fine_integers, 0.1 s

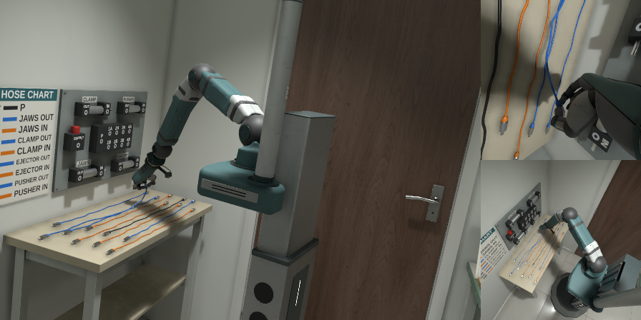R 648 -252 75, 22 -72 -66, 69 59 -41, 0, tips 17 34 107, 19 57 109, 6 36 72. Base. Camera -566 1351 602, 44 -88 -18, -87 -46 15
64800,-25197,7451,8487,23385,-9001,0,1738,3363,10656,1865,5741,10851,564,3631,7230,0,0,0

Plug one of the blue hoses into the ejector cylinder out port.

64996,-24365,8588,6502,23814,-9622,26,1875,4224,10246,2036,4804,10341,560,3656,7198,20,0,4
